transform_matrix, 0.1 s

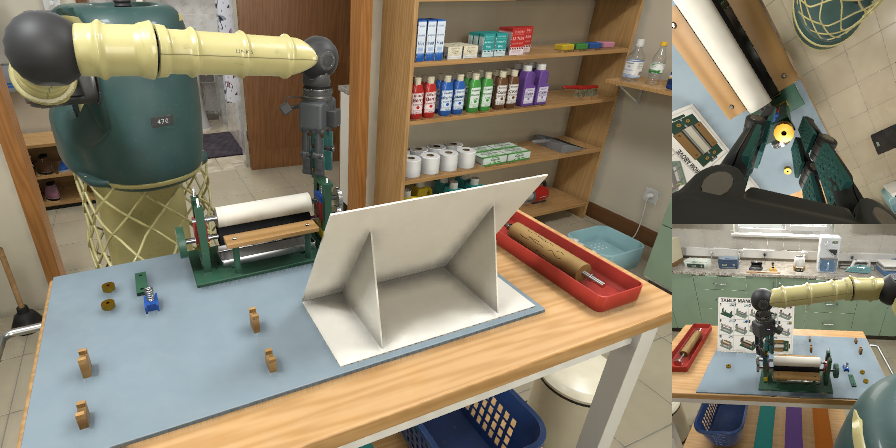R 670 173 1066, 0 -1 -100, -45 89 -1, 33. Base. Camera 1475 -445 1439, -68 57 -46, 64 77 0
matrix: -0.891 -0.455 0.001 0.670 -0.455 0.890 -0.014 0.173 0.005 -0.013 -1.000 1.066; gripper: 0.033
base: 0.000 0.000 0.000

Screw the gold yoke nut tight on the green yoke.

matrix: -0.926 -0.378 0.000 0.669 -0.377 0.926 -0.014 0.173 0.005 -0.012 -1.000 1.066; gripper: 0.018
